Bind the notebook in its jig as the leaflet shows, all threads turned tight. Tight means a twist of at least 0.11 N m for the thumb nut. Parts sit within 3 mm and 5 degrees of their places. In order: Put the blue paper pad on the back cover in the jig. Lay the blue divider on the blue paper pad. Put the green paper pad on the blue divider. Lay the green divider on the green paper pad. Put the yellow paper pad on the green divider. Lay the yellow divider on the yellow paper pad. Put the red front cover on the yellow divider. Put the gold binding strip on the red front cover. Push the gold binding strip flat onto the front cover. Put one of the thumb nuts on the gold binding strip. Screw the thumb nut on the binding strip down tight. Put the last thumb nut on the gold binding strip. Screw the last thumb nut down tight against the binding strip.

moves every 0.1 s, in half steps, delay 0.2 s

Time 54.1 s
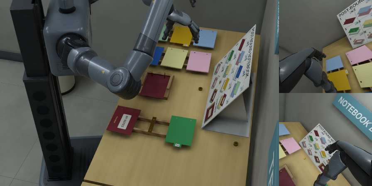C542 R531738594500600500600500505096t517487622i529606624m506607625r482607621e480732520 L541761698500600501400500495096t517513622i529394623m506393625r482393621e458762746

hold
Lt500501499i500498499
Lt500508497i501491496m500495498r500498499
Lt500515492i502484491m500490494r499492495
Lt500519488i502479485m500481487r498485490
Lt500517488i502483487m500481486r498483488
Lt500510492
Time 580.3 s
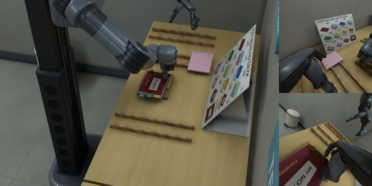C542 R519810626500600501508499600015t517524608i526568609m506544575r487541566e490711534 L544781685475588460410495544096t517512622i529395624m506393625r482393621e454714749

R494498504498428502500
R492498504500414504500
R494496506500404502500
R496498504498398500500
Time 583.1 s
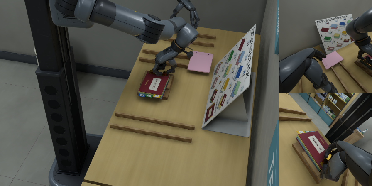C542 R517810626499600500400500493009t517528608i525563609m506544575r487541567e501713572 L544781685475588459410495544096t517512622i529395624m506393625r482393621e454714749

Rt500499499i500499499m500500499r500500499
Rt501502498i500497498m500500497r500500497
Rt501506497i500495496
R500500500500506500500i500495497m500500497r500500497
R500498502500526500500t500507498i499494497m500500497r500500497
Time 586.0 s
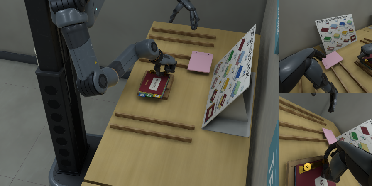C542 R520809625500600500578500562010t516528607i525563609m506545564r486543557e455743535 L544781685475588459410495544096t517512622i529395624m506393625r482393621e454714749

R502498500500412502500i500501500m500500506r500499506e631384481
R502498500500420500500m500499505r500499505
R504498500500430500500i500499500m500499504r500499504
R504498498498438502500e588414545
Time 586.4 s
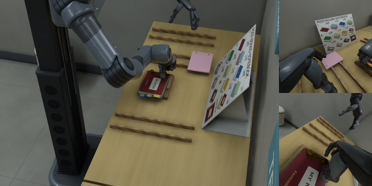C542 R519809626500600500529500596017t517523608i526569609m506544571r487541563e475727530 L544781685475588460410495544096t517512622i529395624m506393625r482393621e454714749

R502498498498442502500r500500501
R496498504498434502500m500500501r500500501
R494496506498420502500
R492498506500412502500
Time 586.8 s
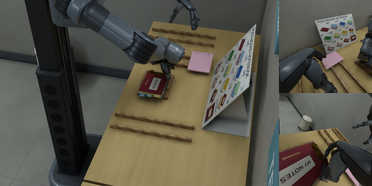C542 R520810626500600500482500598016t517524607i526569609m506544574r487540566e494709538 L544781685475588459410495544096t517512622i529395624m506393625r482393621e454714749

R494498504500404502500
R494500502498396502500e523512589
R494500502498394502500
R494498502498400502500
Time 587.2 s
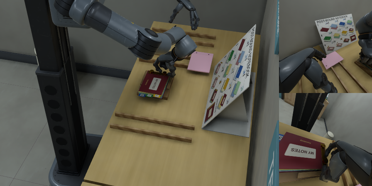C542 R519810626501600501424500565016t517524607i526569609m506544575r487540567e497713550 L544781685475588460410495544096t517512622i529395624m506393625r482393621e454714749

R494498500498416502500e513496576
R498498498498436500500
R498500498498466500500
hold
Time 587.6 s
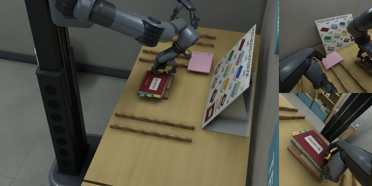C542 R518810626500600501400500497016t517524607i526569609m506544575r487540567e501713570 L544781685475588459410495544096t517512622i529395624m506393625r482393621e454714749

R500500498
hold
hold
hold
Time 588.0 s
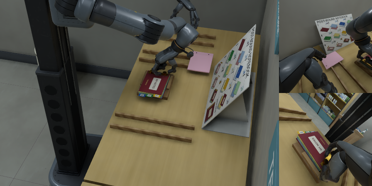C542 R518810626499600501400499493016t517524607i526569609m506544575r487540567e501713571 L544781685475588460410495544096t517512622i529395624m506393625r482393621e454714749

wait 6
R498500502t500501500i500499500
R498500506t501503499i500497499m500500498r500500499
Rt500505500i499495500m500501500r500499500
Rt500509500r500499500
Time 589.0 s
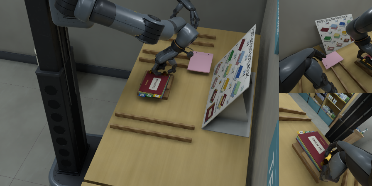C542 R517810627499600501400499493015t517524607i526568609m506544575r487540567e501713572 L544781685475588459410495544096t517512622i529395624m506393625r482393621e454714749

Rt500508501i500496501m500500501r500500501
Rt500501500i500495500
Rt500494500i499495500
Rt500497499i500499499r500500499
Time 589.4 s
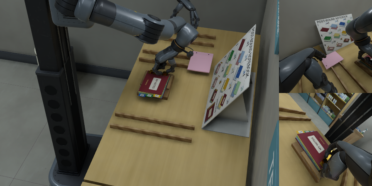C542 R518810627500600501400500493006t517531608i525563609m506544575r487540567e501713572 L544781685475588459410495544096t517512622i529395624m506393625r482393621e454714749

Rt501501499i500498498m500500497r500500497
R500500500500504500500t501505498i500497497
R502500500500526500500t501506498i500495498m500500497r500500497
R502500500500552500500t500503499i500498499m500500497r500500497
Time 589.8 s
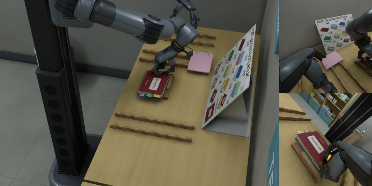C542 R517810627499600501400499494006t518529607i525560608m506544573r487540565e501713572 L544781685475588459410495544096t517512622i529395624m506393625r482393621e454714749

R504500500500578498500t500502500i500498500m500500497r500500497e494500434
R504500500502596498500m500500497r500500497
R504500498502602500500t501502500i500497500m500500497r500500497e481494409
R504500496502602500500t501503499m500500497
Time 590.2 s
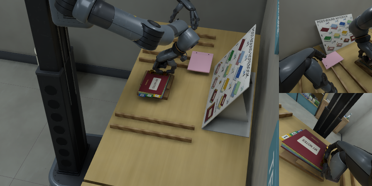C542 R518810627500600500412500548005t517531607i525559608m506544569r487540561e500714558 L544781685475588459410495544096t517512622i529395624m506393625r482393621e454714749

R504502496502598500500t501504498i500496498m500500497r500501498
R506502494502592498500t501505498i499495497m500500497r500501498e484474437
R504502494502582498500t502506498i500494497
R502502494502568498500m500501498r500501498e470504453
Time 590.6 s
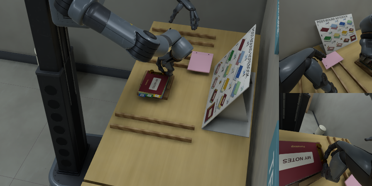C542 R519810627500600499460500592004t517531607i525559608m506544566r487541559e496712545 L544781685475588459410495544096t517512622i529395624m506393625r482393621e454714749

R498502498502560500500t502507498i500493497
R496502500502562500500r500501499e418580453
R494502500502570500500r500501500
R496502498502578498500
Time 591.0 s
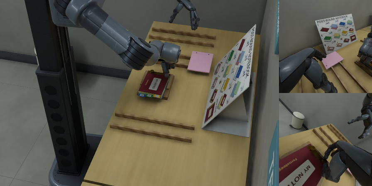C542 R520809626499600500511500599004t517531607i525558608m506545564r487542557e490712535 L544781685475588459410495544096t517512622i529395624m506393625r482393621e454714749

R496502498500586498500
R496502496500596498500t502506498
R496502496500590498500t501503499i500497498
R496500496498574498500t500499500i500500499e422558557
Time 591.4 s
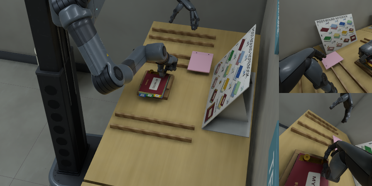C542 R520809625499600501574500568004t516531607i525559609m506545564r486543557e458741533 L544781685475588459410495544096t517512622i529395624m506393625r482393621e454714749

R498500498498548498500i500501500
R500502500498522498500i500499500
R500502500498488500500t500499500i500501500
R500502500500456500500t500497500i500503500
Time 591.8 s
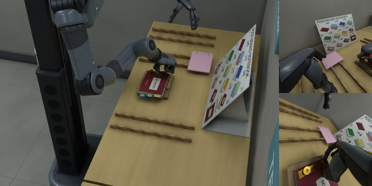C542 R520809624500600501593500536005t516530607i525559608m506545564r486543557e447749541 L544781685475588459410495544096t517512622i529395624m506393625r482393621e454714749

R502502502500428500500t501491501i501510500m500499503r500499503
R502502502500408500500t501493500m500500506r500498506e608416440
R502500502500406500500t501497500m500500506r500498507
R504498500500414502500i500501500m500500506r500499505
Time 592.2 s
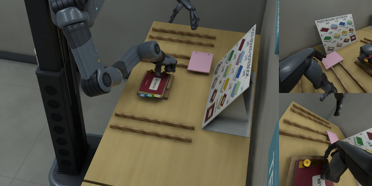C542 R519809625500600500565500576016t517523607i526567609m506544566r487541560e461738532 L544781685476588459410495544096t517512622i529395624m506393625r482393621e454714749

R504498502500420502500m500499505r500500504
R504498500500430500500m500499504
R504498498498438500500r500500502e584416543
R502498498498442500500e550458542
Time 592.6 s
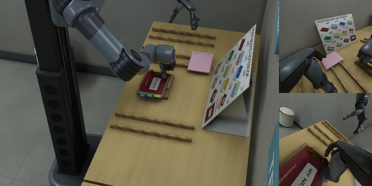C542 R519810626500600501510499599016t517524607i526568609m506544573r487541566e488714533 L544781685475588460410495544096t517512622i529395624m506393625r482393621e454714749

R496498502498434502500m500500501
R494498504498420502500
R494496506500410504500
R494498506500404504500
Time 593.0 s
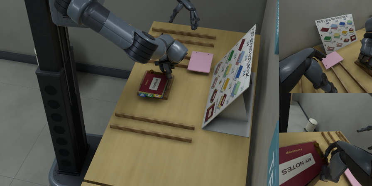C542 R520810626501600500468501595016t517524607i526568609m506543575r487540566e494709540 L544781685475588460410495544096t517512622i529395624m506393625r482393621e454714749

R494500504498398502500e527510589
R494500502498394500500
R494498500498400500500
R496498498496416500500e511496576
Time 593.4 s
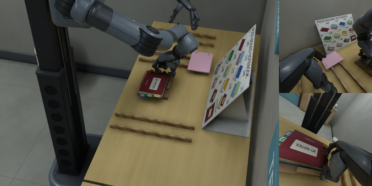C542 R519810626500600501412500548016t517524607i526568609m506543575r487540567e499714555 L544781685475588460410495544096t517512622i529395624m506393625r482393621e454714749

R498498496496438500500
R498500498498468500500
hold
hold
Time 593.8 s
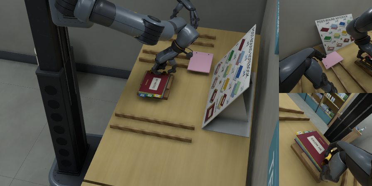C542 R517810626500600501400500495016t517524607i526568609m506543575r487540567e501713570 L544781685475588459410495544096t517512622i529395624m506393625r482393621e454714749

hold
hold
hold
hold
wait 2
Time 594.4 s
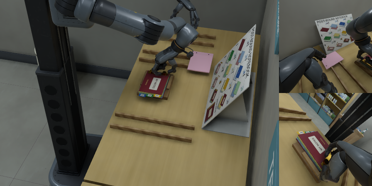C542 R518810626500600501400500493016t517524607i526568609m506543575r487540567e501713571 L544781685475588459410495544096t517512622i529395624m506393625r482393621e454714749

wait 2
R498500504t500502500i500499500
R496500506i500498500
hold
R498500502t500506500i500496500
Rt500509500i500496500
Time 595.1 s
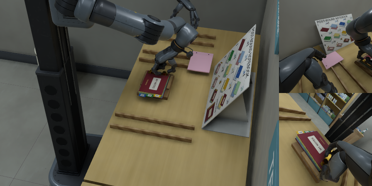C542 R517810627500600500400500493014t517525607i526567609m506543575r487540567e501714572 L544781685475588459410495544096t517512622i529395624m506393625r482393621e454714749

Rt500503500i500496500
Rt500496500i499496500
Ri499496500
Rt501499500i500499500
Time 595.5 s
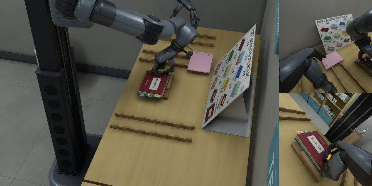C542 R517810627500600501400500494007t517530608i525563609m506543575r487540567e501714572 L544781685475588459410495544096t517512622i529395624m506393625r482393621e454714749

Rt501505499i500497499m500500498r500500498
Rt501509498i500495497m500500497r500500497
Rt501508497i500494497
Rt501508497i500494497m500500497r500500497
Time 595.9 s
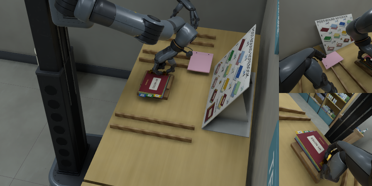C542 R517810627500600501400500493006t518529607i525560608m506544574r487541566e501714572 L544781685475588459410495544096t517512622i529395624m506393625r482393621e454714749

R500500500500504500500t501507498m500500497r500500497
R500500500500526500500m500500497
R502500502500552500500m500500497r500500497
R502500502502576500500m500500497e494498438
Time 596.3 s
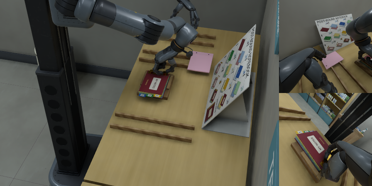C542 R517810627500600500400500497004t517531607i525559608m506544570r487541562e501714570 L544781685475588459410495544096t517512622i529395624m506393625r482393621e454714749

R504500500502594500500t501507497i499493497m500500497r500501497
R504500498502602500500
R504500496502602498500t502507498m500500497r500501498e477490409
R506500496502598498500
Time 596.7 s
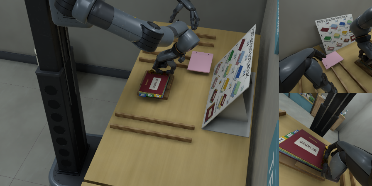C542 R518810627500600500412500547004t517531607i525559608m506544567r487541559e500714559 L544781685475588459410495544096t517512622i529395624m506393625r482393621e454714749

R508502494500592498500
R506502494500582498500m500501499r500501499
R502502494502570500500e472504453
R498502496504562500500e444546450
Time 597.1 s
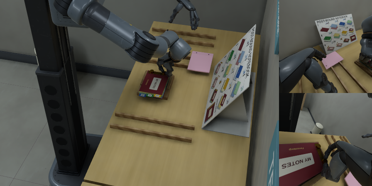C542 R519810627500600499468501595003t517532607i525559608m506544564r487542557e495711542 L544781685475588459410495544096t517512622i529395624m506393625r482393621e454714749

R496502498502564500500
R496502500502570498500
R498502498500578498500
R498502498500588498500
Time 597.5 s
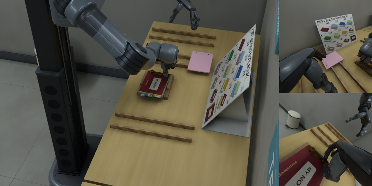C542 R520809626498600501525500597004t516532607i525559609m506545563r486543556e478724530 L544781685475588459410495544096t517512622i529395624m506393625r482393621e454714749

R498502496498596498500t502505498i499494497
R500500494498588498500t501502499i500497499
R500500494498572498500t500499500i500501500
R500500496498546498500t500499500
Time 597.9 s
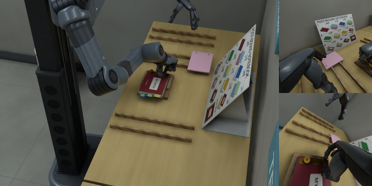C542 R520809625499600501575500566004t516532607i525559609m506545563r486543556e457742534 L544781685475588459410495544096t517512622i529395624m506393625r482393621e454714749

R500502498498518498500t500501500i500500499
R500502500498484498500t500499500i500500499
R502502500498454500500t500497500i500503500e545468458
R502502502500426500500t501491500i501510500m500499504r500499503
